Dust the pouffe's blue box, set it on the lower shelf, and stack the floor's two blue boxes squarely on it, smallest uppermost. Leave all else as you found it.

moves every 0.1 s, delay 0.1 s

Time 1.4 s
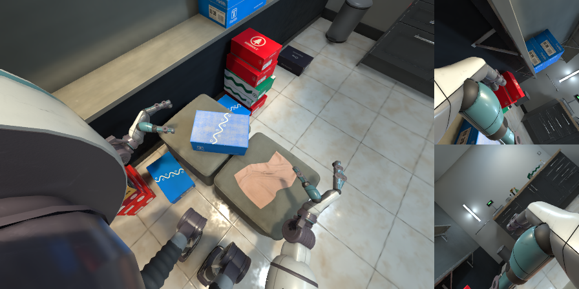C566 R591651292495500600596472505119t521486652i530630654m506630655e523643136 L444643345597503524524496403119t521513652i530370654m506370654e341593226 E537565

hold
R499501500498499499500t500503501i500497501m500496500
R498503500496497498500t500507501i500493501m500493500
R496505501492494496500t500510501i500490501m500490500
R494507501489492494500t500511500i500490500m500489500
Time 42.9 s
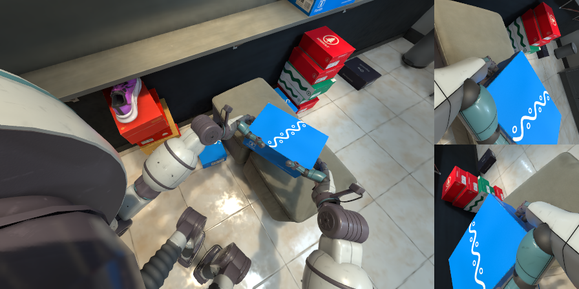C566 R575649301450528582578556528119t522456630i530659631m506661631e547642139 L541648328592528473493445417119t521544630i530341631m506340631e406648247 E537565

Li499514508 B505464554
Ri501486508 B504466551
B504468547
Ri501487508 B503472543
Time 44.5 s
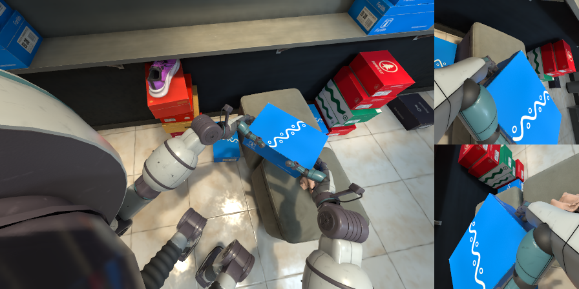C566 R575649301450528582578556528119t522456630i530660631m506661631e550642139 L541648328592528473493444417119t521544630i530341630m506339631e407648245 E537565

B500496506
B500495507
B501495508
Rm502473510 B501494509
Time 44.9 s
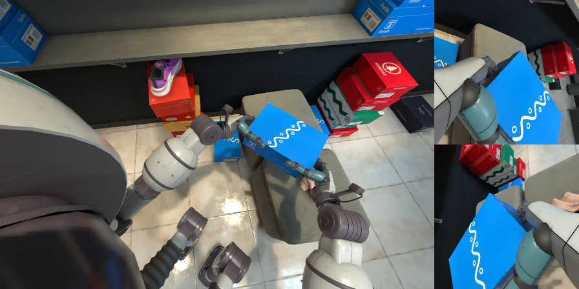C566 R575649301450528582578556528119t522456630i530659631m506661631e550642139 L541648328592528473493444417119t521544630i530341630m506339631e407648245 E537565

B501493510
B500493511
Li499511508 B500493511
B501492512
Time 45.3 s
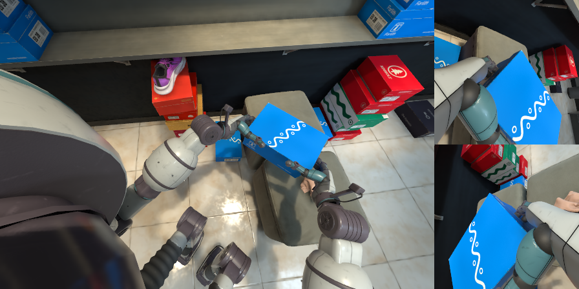C566 R575649301450528582578556528119t522456630i530659631m506661631e549642139 L541648328592528473493444417119t521544630i530341630m506339631e406648245 E537565

Ri501489507 B501491513
B501491513
B501491513
Li500513507m502525511 B501491514
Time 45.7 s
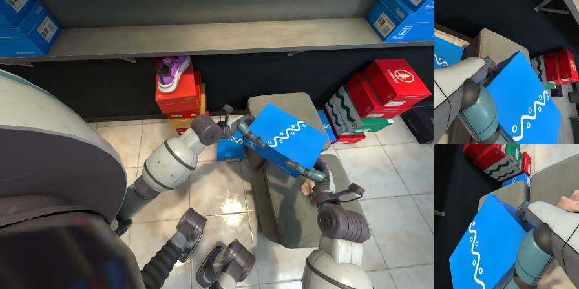C566 R575649301450528582578556528119t522456630i530659631m506661631e549642139 L541648328592528473493445417119t521544630i530340631m505339631e406648245 E537565

B501490515
R483497511 B501489516
B501489516
Lm502526511 B501489516
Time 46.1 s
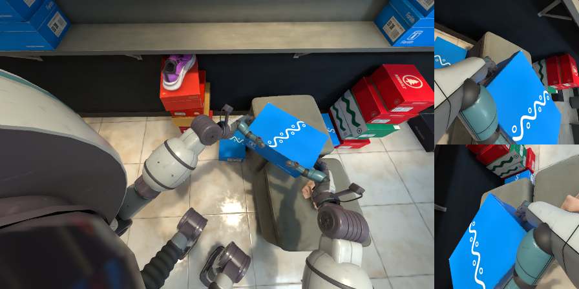C566 R575649301450528582578556528119t522456630i530659631m506661631e549642139 L541648328592528473493445417119t521544630i530340630m506339631e406648245 E537565

B501490516
Ri501490507 B501489516
B501489516
B501489517
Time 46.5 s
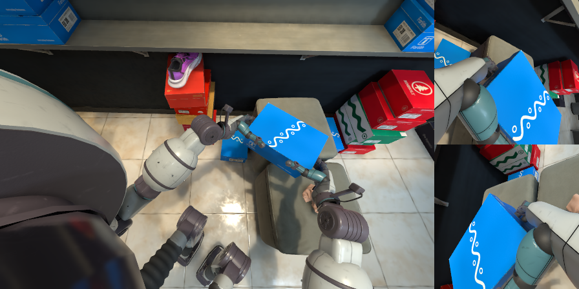C566 R575649301450528582578556528119t522456630i530660631m506661631e549642139 L541648327592528473493444417119t521544630i530340630m506339631e406648245 E537565

B501489517
B501489517
Rm501473511 B501489517
Li500512507 B501489517
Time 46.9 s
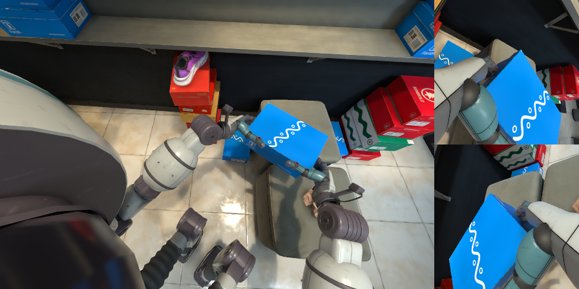C566 R575649301450528582578556528119t522456630i530660631m506661631e549642139 L541648328592528473493444417119t521544630i530340630m506339631e406648245 E537565

B501489516
Ri501489507m502472511 Lm503527511 B501489516
B501489516
Ri501489507 B501489515
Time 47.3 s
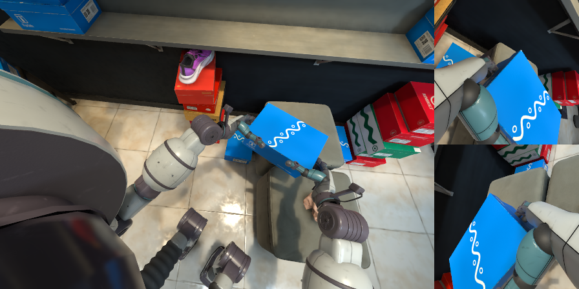C566 R575649301450528582578556528119t522456630i530660630m505661631e549642139 L541648327592528473493444417119t521544630i530340631m506339631e406648245 E537565

Ri501489506 B501490515
B501490515
B501491514
Lm502527510 B500491513
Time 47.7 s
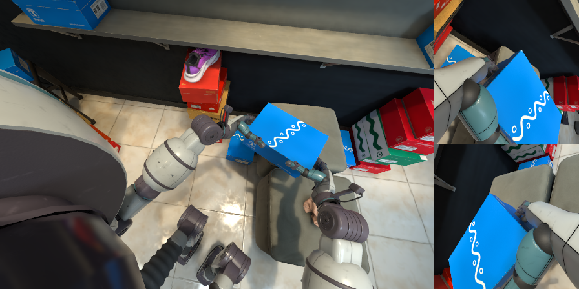C566 R575649301450528582578556528119t522456630i530659630m506661631e549642139 L541648327592528473493444417119t521544630i530340631m506339631e406648245 E537565

B500491513
Lm502528510 B501491513
Rm502471511 Li499512506 B501492512
B501493511
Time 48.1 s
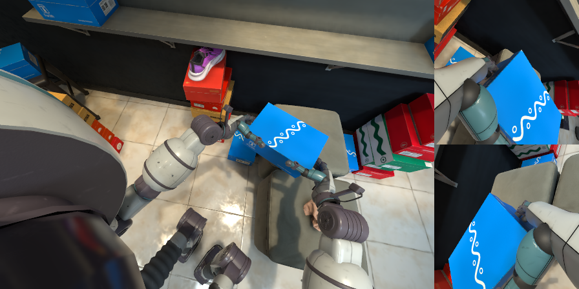C566 R575649301450528582578556528119t522456630i530659630m506661631e550642139 L541648328592528473493445417119t521544630i530341631m506340631e406648245 E537565

Li499511506 B501493510
B500494509
Ri502490507 Lm501527511 B500494509
Li499510507 B500495508
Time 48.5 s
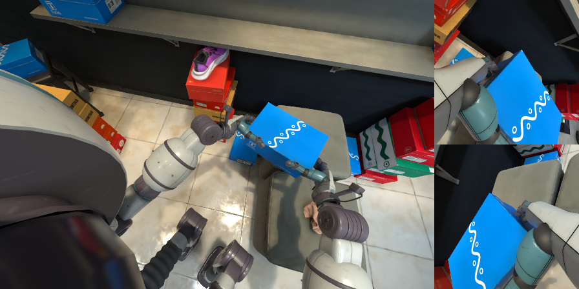C566 R575649301450528582578556528119t522456630i530659630m506661631e550642139 L541648328592528473493445417119t521544630i530342631m506340631e406648245 E537565

B501495507
Li499510507 B501496506
Li499510506m502527511 B500497505
B500498504
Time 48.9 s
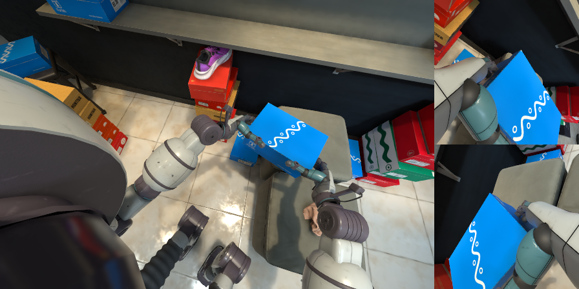C566 R575649301450528582578556528119t522456630i530660630m506661631e550642139 L541648328592528473493445417119t521544630i529341631m505340631e406648245 E537565

B500498503
Li500510506
Ri501490507 B500499501
Rm502470511 B500499502
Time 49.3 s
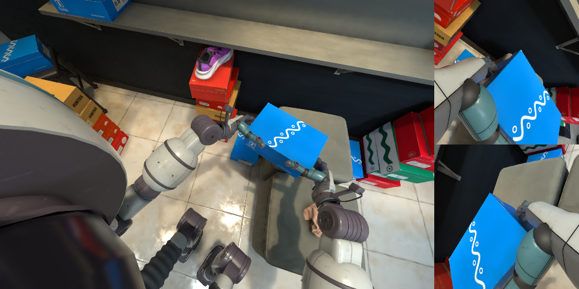C566 R575649301450528582578556528119t522456630i530660630m506661631e550642139 L541648328592528473493445417119t521544630i529341631m505339631e406648244 E537565

Lm503527511 B500497505
B501494508
B501492511
Rm502470510 B501493511
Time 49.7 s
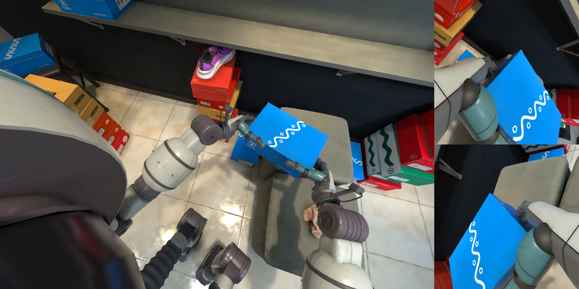C566 R575649301450528582578556528119t522456630i530660631m506661631e550642139 L541648328592528473493445417119t521544630i530340631m506339631e407648245 E537565

B500495507
Li500509506
hold
hold
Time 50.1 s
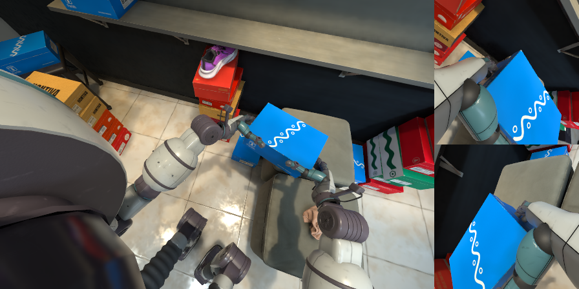C566 R575649301450528582578556528119t522456630i530660631m506661631e550642140 L541648328592528473493445417119t521544630i530340631m506339631e407648244 E537565

Ri501490506
hold
Rm503470510 Lm502528511
hold
Li499510506
hold
Ri501491506
Rm502471511
R486491514 L518493489
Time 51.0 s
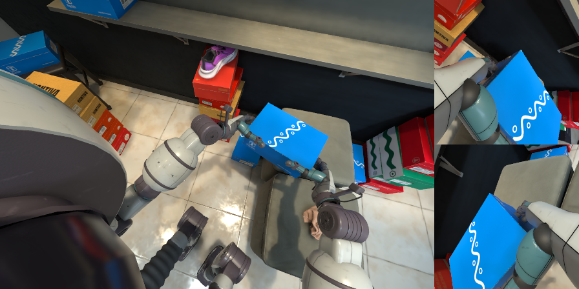C566 R575649301450528582578556528119t522456630i530659631m506660631e550642139 L541648328592528473493444417119t521544630i530340630m506339631e407648244 E537565

R490483518 L522485494
R496472524 L528474500m503529512
R501463529i501492506 L533466504e519504544
R506456532506488506500i501492505 L537458507496509493500e526504548
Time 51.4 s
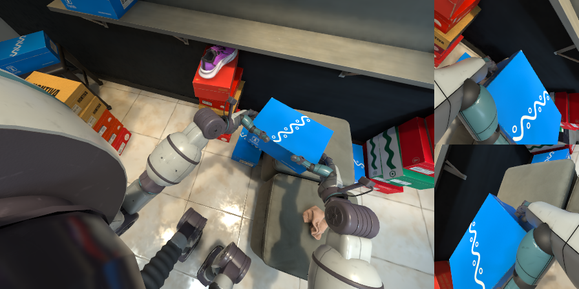C566 R579641305450528582578556528119t522456630i530659631m506660631e554642143 L545641332592528473493444417119t521544630i530340630m506339631e411649249 E537565

R509453534506487506500 L539455508496508493500m503529511
R512452535506487505500e560487537 L540454507496507493500
R513452534506486505500 L541454506496507493500e529496554
R514454534505485506500 L541455505496506493500e527493555
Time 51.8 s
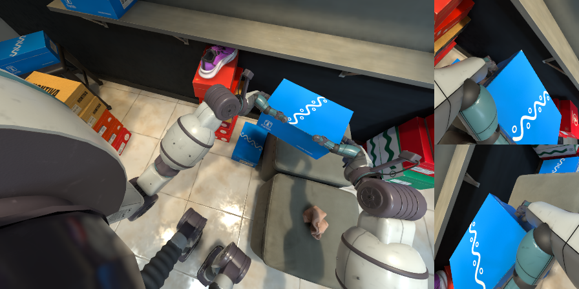C566 R590623315448527581577556531119t522456630i530659630m506661631e572640157 L555623340593528477496445417119t521544630i530340630m506339631e424651264 E537565

R514454534505484506500 L541456505496505493500m502530511e535493545
R516455533505483505500i500492505 L542457503496504493500e533490544
R518456532506482505500 L544457501496503493500i499510505e533487544
R518457533505481506500 L544459501496502493500e531484546
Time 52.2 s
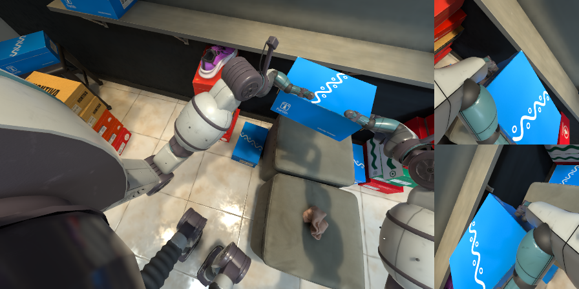C566 R603605325440528575574556538119t522456630i530659630m506661631e593632172 L566605348595528485503445417119t521544630i530340631m506339631e437648284 E537565

R518459533505480506500 L545460501497501493500e535484539
R517460532505480506500 L545462500497501493500e534482536
R516464529505481506500 L544466498497501492500e532482530
R508471524504483507500 L538473496497503492500e523484525
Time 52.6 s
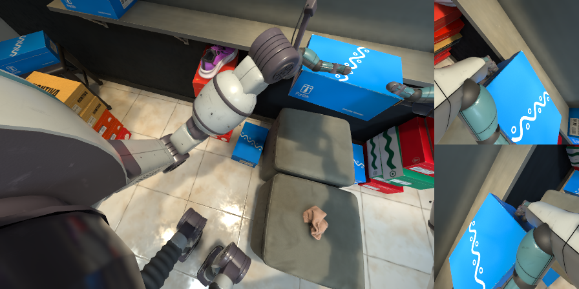C566 R618589336430527566567556548119t522456630i530660630m506661631e610619187 L578589354596528498515445418119t521544630i530341630m506339631e452640302 E537565

R500479520504484507500m502470511 L532480494498505493500e512486522
R491488514 L525488493498507493500i499509506e503491514
R485494509
hold
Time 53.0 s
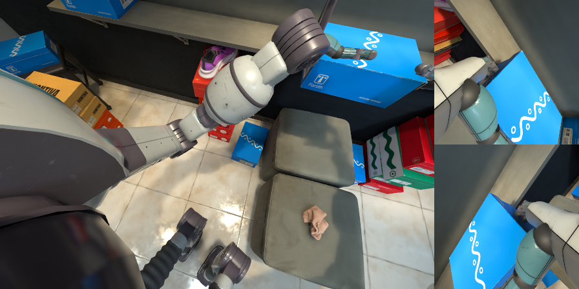C566 R625582340426527561564556553119t522456630i530660630m506661631e616611197 L584582355596529505521445419119t521544630i530341630m506339631e460633314 E537565

Li499509506
Ri501493506
R481499507 Lm502530512
R483500512 L517500496i499509506
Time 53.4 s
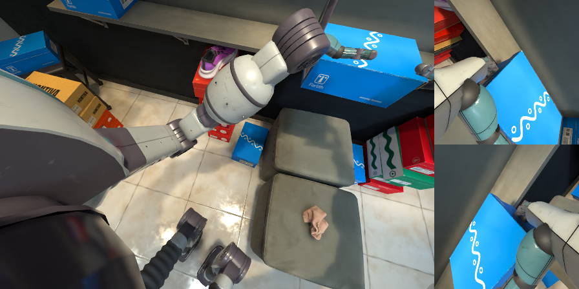C566 R625582340426527561564556552119t522456630i530660631m506661631e616611197 L584582355596528505521445419119t521544630i530341630m506339631e460633314 E537565

R485500519m502469511 L520500504
R488501530 L523501515
R490501539 L526502523e500495507
R492502547i500492505 L528503531e501492511
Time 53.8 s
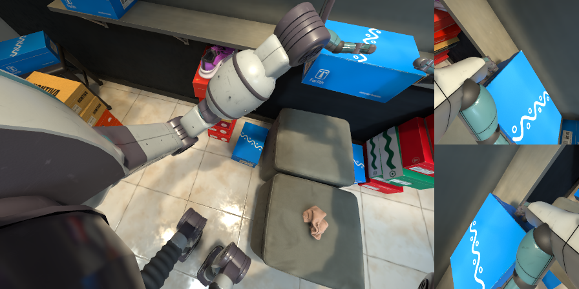C566 R627582347426527561564556553119t522456630i530660631m506661631e616610203 L587582363596529505521445419119t521544630i530340630m506339631e461632316 E537565

R494502552 L529502536e504490512
R495502555 L530502539i500509506e507490512
R495501555 L530502539e509488513
R494502555 L530502539e510488513
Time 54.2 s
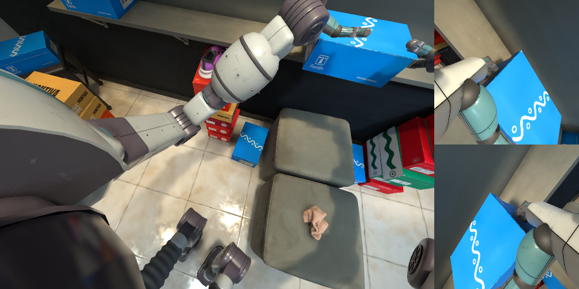C566 R633583366425527561563557553119t522456630i530660631m506661631e616604219 L592584382596529504520444419119t521544630i530340631m506339631e463626323 E537565

R494501554504492506500i501492504 L530501538m502531512e512486512
R492503549 L529503532e511488510
R490504542 L527505525
R488507534 L524509516i499509505
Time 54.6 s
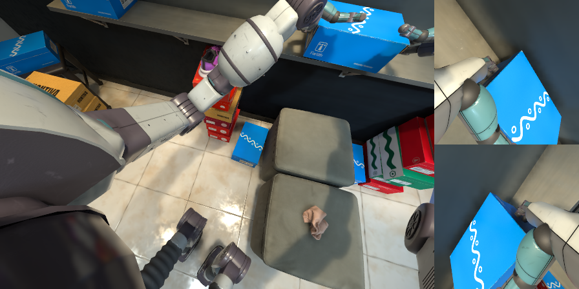C566 R639585385425527561563556553119t522456630i530659630m506660631e614595237 L598585401596528504520444419119t521544630i530340631m506339631e467618330 E537565

R486508527 L522510509
R484510518 L520512500m502531511
R481511512m502469512 L519511495i501506504
R480511510 L519511493m504527510
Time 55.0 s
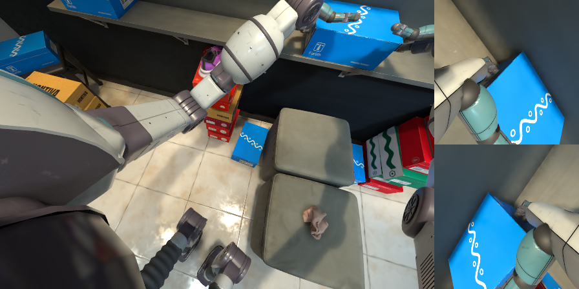C566 R641589392426527562564555553119t522456630i530658631m507660631e612591246 L600589408596528505521444420119t521544630i528344632m504343632e469617332 E537565

Li502503503m504525510
Ri499495505m500471512 L519505493498512492500i501502502m504523510
Ri499495504 Li501501501
Ri498495504m499472512 Li501500501m503521511
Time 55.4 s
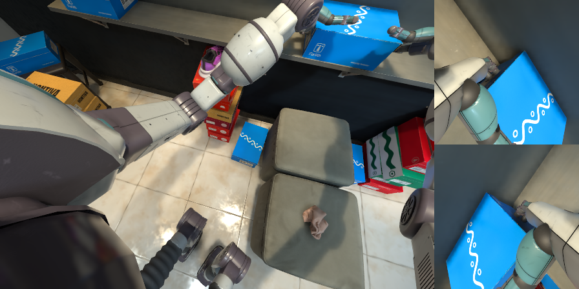C566 R641590392427528562566554553119t522456630i531658631m507659631e612592246 L600591408596528506521444420119t521544630i529344633m505345632e470618331 E537565

Ri498495504 Lm504520511
R488505508i498496503 L511504498i501499500m504519510
R498505507 L501504503
R509504505m500474511 L489503509i501499499m504518509
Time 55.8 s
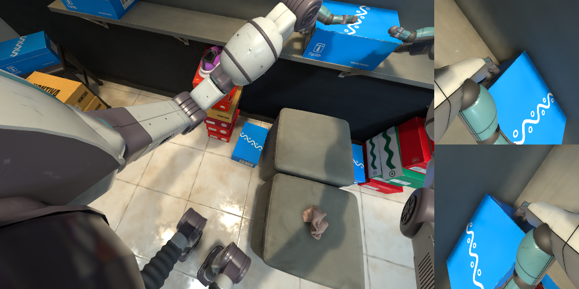C566 R642590392426527562565554554119t522456630i530657633m506656633e612592246 L599590408596528504520444420119t521544630i530343633m506346634e469618331 E537565

R517502501i500500499m500479508 L479501511i500498498m504512507e470501506
R521499493i500504497m499486505 L473498505m503509505
R523496484i501505497m500499501 L470498494m501502502
R516498473i501504498m500515495 L474501475m498488495
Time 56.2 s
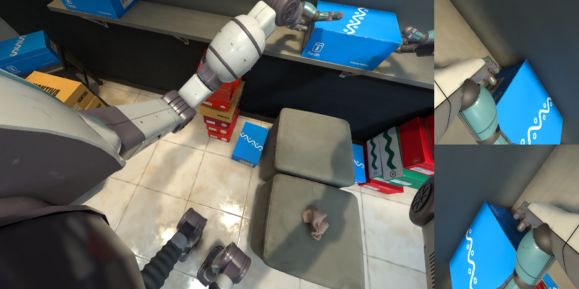C566 R650590390421522557557557558119t522456630i529657632m506634642e613585250 L589590410597523497511442419119t521544630i531341631m509361642e459618332 E537565

R503500464m500523491 L479501460m497484492
R492502457m500520490 L482502450m497486493e476520480
R488501453 L481501447m498490494e476519480
R486501451m500505497 L479503448499502500500m499494496e474518479
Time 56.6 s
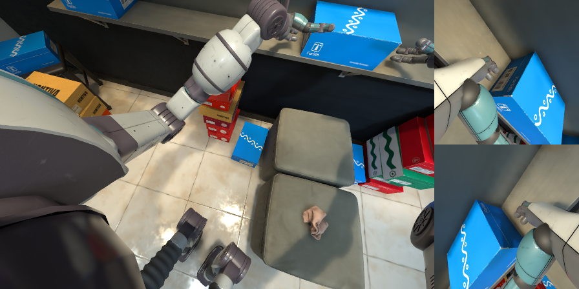C566 R650590375420521556557558559119t522456630i530660631m506657633e615592238 L580590394598522496510442419119t521544630i530341631m506345635e448626326 E537565

R485502450 L476505450498504499500e471516478
R486504451500499500500 L469508457496507499500e461512481
R487507451499498498500 L461513465494510499500e451507484
R488511453498498496500 L455515473493512498500e443502486
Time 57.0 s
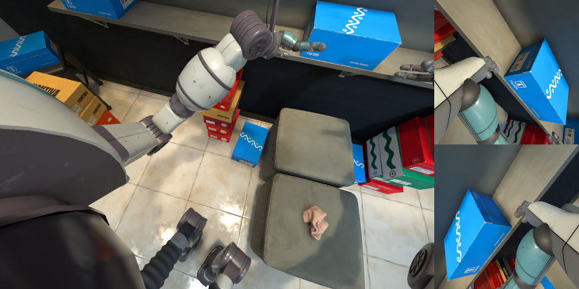C566 R645592354421522557558557558119t522456630i530660631m506660632e616605217 L568593374597520490504439421119t521544630i530341631m506340632e436632317 E537565

R489515454497497495500e503510452 L453517476492513498500
R489519454496497494500 L452518477493513498500
R490520454496497494500 L453519477494512498500
R489520454496497494500 L453520477494510499500
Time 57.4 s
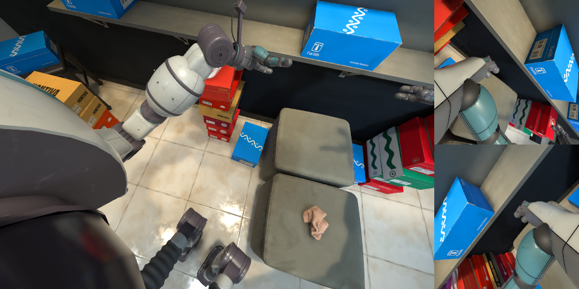C566 R640599335422532554561555557119t522456630i530660631m506660632e617610197 L548599363595515472489432428119t521544630i530341631m506340632e412632310 E537565

R489520455496497493500 L453520477495510499500
R489520455496498493500 L453520476496509499500
R489520455495498493500 L453521476496508500500
R489520454495498493500 L454522476497507500500
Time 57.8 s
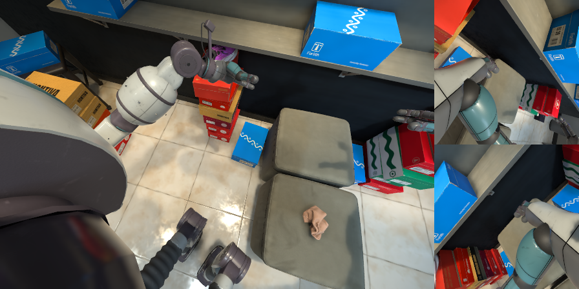C566 R636608315424542550565552555119t522456630i530660631m506660632e616612177 L528607352591511460480427434119t521544630i530341631m506340632e389629299 E537565

R489520455496497493500 L455522476498506500500e459489460
R489520455496497493500 L455523476499504500500e463490456
R489519455496497493500 L454523476500504501500e464488454
R489520455496498493500 L454524475
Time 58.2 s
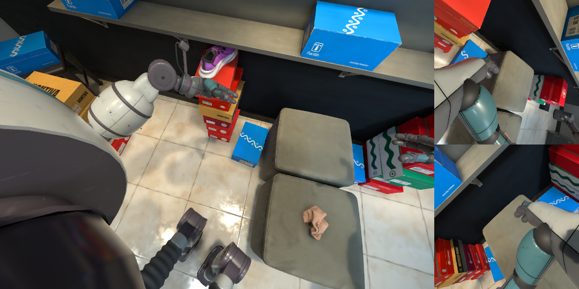C566 R632616296428553545569548554119t522456630i530660631m506660632e613610156 L509617342588511454476426437119t521544630i530341631m506340632e371624282 E537565

R489520456496498493500 L455524475501502501500
R489520455495498494500 L456525475502501502500
R489520455495498494500 L456526475502500502500
R489520455495498493500 L456526475503499502500e482485441
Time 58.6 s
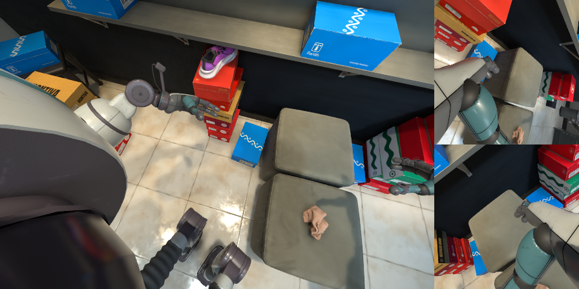C566 R627625277433563541573544552119t522456630i530660631m506660632e608605136 L490627332587514453477427436119t521544630i530341631m506340632e358618261 E537565

R489520456496498493500 L456526474504498503500e486484438
R489519457496497494500e480487462 L457526474504497503500e490482439
R490519459496498494500e478490466 L458527476504496503500e493481440
R492516466496498495500e481492473 L464523480504496503500e497483450
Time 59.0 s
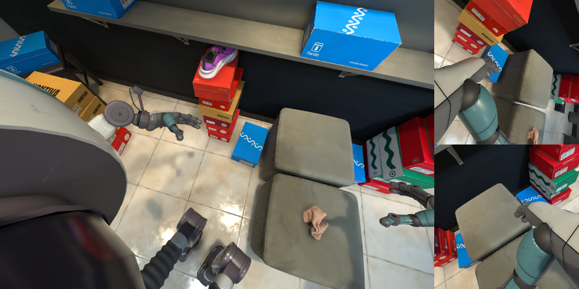C566 R623634258439571535576539552119t522456630i530660631m506660632e601598117 L472637321588520458482430430119t521544630i530341631m506340632e351611236 E537565

R494512475497498496500 L473517484503497503500e499486462
R497507486498499498500 L485510491502499502500
L495505497
hold
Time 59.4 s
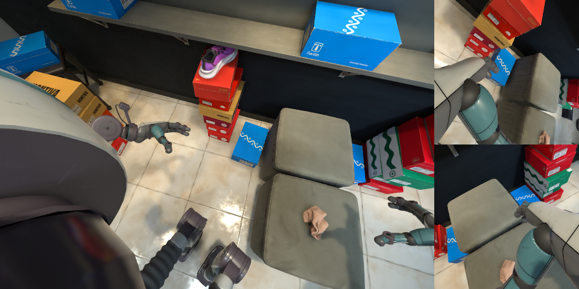C566 R621638249443575532577536552119t522456630i530660631m506660632e593596108 L462643316589524462487433427119t521544630i530341631m506340632e351605219 E537565

R500500501
hold
R499503500 L499503499e497499501
R499510500e502505499 L499510499e493499504
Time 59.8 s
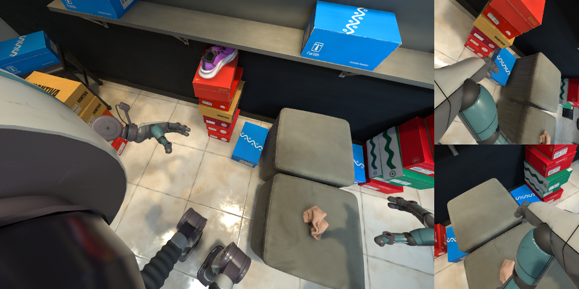C566 R621638249443575532577537552119t522456630i530660631m506660632e594596108 L462643316589524462487433427119t521544630i530341631m506340632e350605219 E537565

R500518499e502511499 L500517500e491503507
R500524499499500500500e502516499 L500523500e492507507
R500529500e501520500 L500528499e494510507
R500527501e500520500 L500527499e496512505
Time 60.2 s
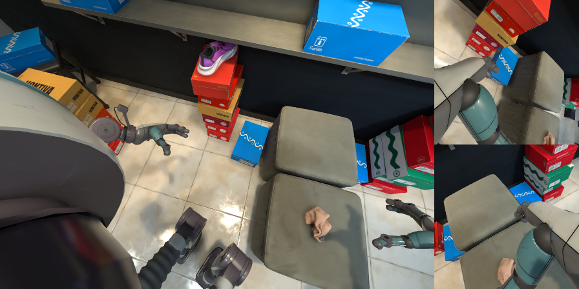C566 R619639247442576531577537552119t522456630i530660631m506660632e593593106 L461644314589524461487433427119t521544630i530341631m506340632e346598220 E537565

R500523500e500520500 L500523500e497512504
R500520500e501519500 L500520500e497512504
R500521500e501520500 L500521500e497513504
R500523500e501521500 L500523501e498514504
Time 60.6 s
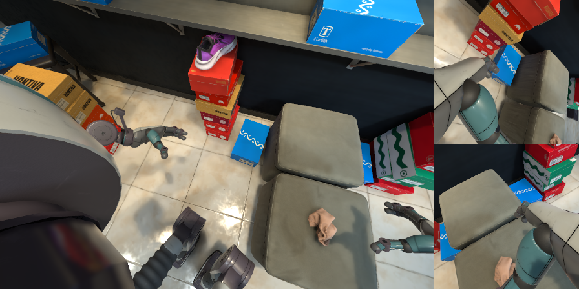C566 R618639245443576531577537552119t522456630i530660631m506660632e591591104 L459644312589524461487433427119t521544630i530341631m506340632e343593220 E537565

R500523500e500521500 L500523501e498514504
R501521500e500520500 L500521500e498513504
R501517500e501519500 L500518500e497511504
R500512500e501518499 L500513500e496509504
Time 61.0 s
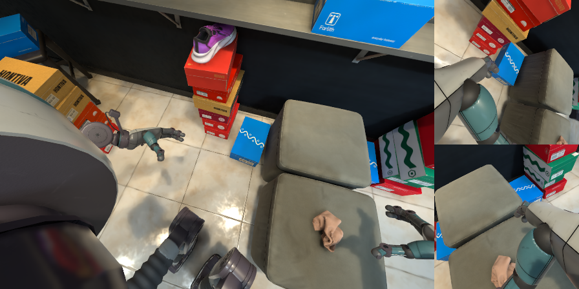C566 R616638242443576531577537552119t522456630i530660631m506660632e589589101 L457642309589525461487433427119t521544630i530341631m506340632e339588219 E537565

R500505501501500500500e501511499 L501506500e496503504
Le497499502
R500499500
hold
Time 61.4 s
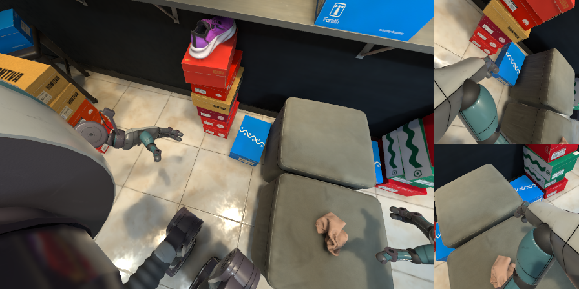C566 R614634241443575532577537552119t522456630i530660631m506660632e588588099 L456639308589524462487433427119t521544630i530341631m506340632e337584219 E537565

hold
hold
B501502501
B502505503
B503510505
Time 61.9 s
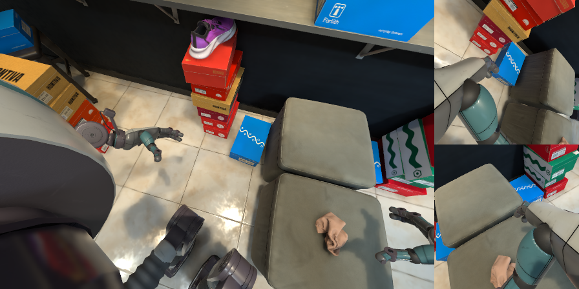C566 R614634241443575532577537552119t522456630i530660631m506660632e588588099 L456639308589524462487433427119t521544630i530341631m506340632e337584219 E537565

B505515507
B506520509
B508524512
B509527514
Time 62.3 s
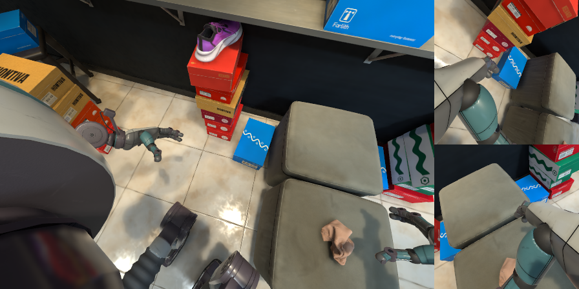C566 R614634241442575532577537552119t522456630i530660631m506660632e588588099 L456639308589525462487433427119t521544630i530341631m506340632e337584219 E537565

B510530515
B510533516
B511536517
B512537518
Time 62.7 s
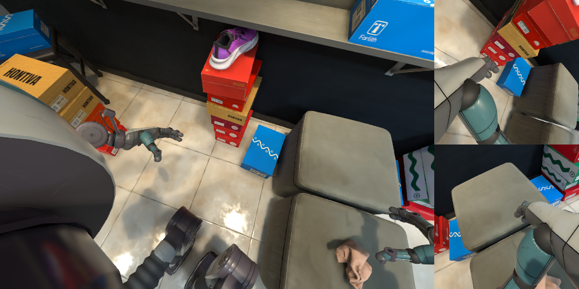C566 R614634241442575532577537552119t522456630i530660631m506660632e588588099 L456639308589525462487433427119t521544630i530341631m506340632e337584219 E537565

B512538519
L500500500 B512539519
B512539519
B512538519
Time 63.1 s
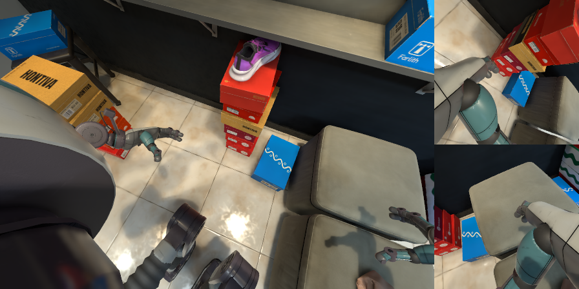C566 R614634241442575532577537552119t522456630i530660631m506660632e588588099 L456639308589525462487433427119t521544630i530341631m506340632e337584219 E537565

B512537518
B511535517
B510532516
B509529515
